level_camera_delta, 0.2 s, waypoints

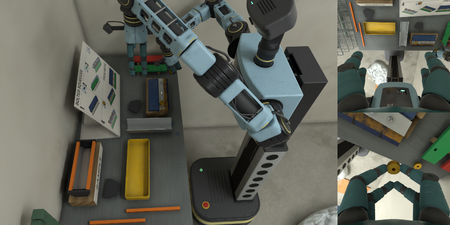R 39 1024 1073, 22 97 13, -51 0 86, 19, tips 19 -18 130, 19 17 130, -19 6 126, -19 -6 127. L -91 581 662, 0 100 0, -5 0 100, 112, tips 19 66 131, 19 -66 131, -19 -66 131, -19 66 131. Base. Camera 1125, 1 80 61, 100 -1 0

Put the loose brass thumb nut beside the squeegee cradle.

R514522519500549500485t500511496i500482493m500493497r500507497 L500500500 B500500500
